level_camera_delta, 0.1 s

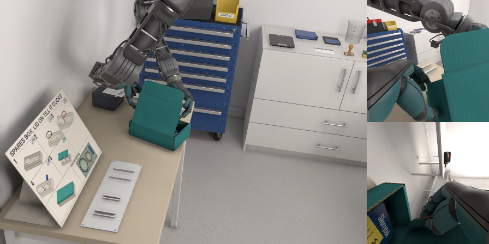R 59 891 1512, -23 64 -73, 95 1 -30, 0, tips 7 42 122, 24 49 124, 8 54 125, -10 43 56. L -117 901 1612, 47 87 -17, -50 10 -86, 46, tips 16 -17 125, 24 -78 125, 6 -77 125, -10 -40 66. Base. Camera 1017, 4 52 85, 100 -9 0

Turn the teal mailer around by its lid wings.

R502525512484501506500t511526488i496490495m498487493r500499500 L505519507500500500496t504496500i500500500m500500500r500499499 B500500500
